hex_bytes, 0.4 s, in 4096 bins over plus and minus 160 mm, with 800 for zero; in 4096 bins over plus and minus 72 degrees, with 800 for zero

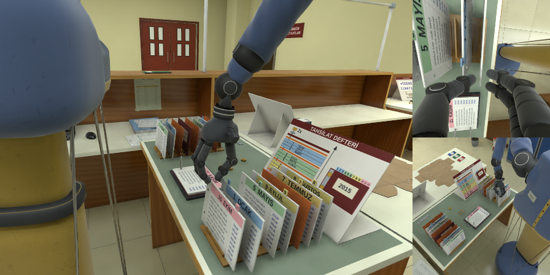R 28 356 685, -14 99 -6, -91 -15 -38, 19, tips 0 -22 176, 15 20 178, -15 20 178. Base. Camera 1333, 1 33 94, 100 -3 0

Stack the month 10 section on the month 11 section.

7FC7FE814800800800DF0800800800800800800800800800800800800
